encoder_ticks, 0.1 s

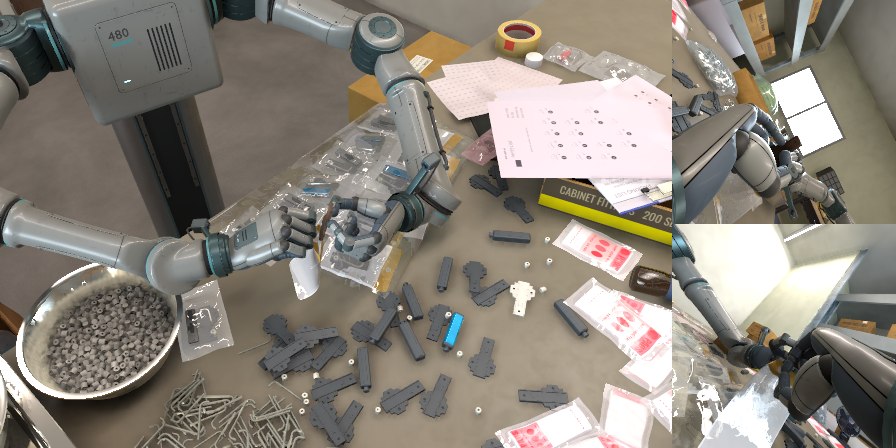R joints 84 35 76 87 -149 33 35, 587 99 875, 25 79 -57, 16 54 82, 0, tips 17 40 104, 20 51 102, 7 32 70, -8 29 64, -17 31 56. L joints 68 45 93 64 40 -80 9, 599 108 933, -44 -82 35, -88 48 1, 0, tips 18 -35 104, 18 -60 105, 7 -33 70, -8 -29 64, -17 -31 57. Torso joints 684. Camera 1129 -127 1562, -60 29 -74, 48 88 -5
3000,2448,2914,3035,356,2418,2443,0,17,40,104,20,51,102,7,32,70,-8,29,64,-17,31,56,2827,2564,3111,2779,2505,1137,2152,0,18,-35,104,18,-60,105,7,-33,70,-8,-29,64,-17,-31,57,684

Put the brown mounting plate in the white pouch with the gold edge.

3000,2447,2913,3033,356,2419,2443,0,20,53,96,23,41,94,7,32,70,-9,29,62,-17,31,57,2806,2554,3117,2773,2526,1128,2146,0,18,-47,97,21,-49,98,7,-33,71,-9,-29,63,-16,-31,58,684
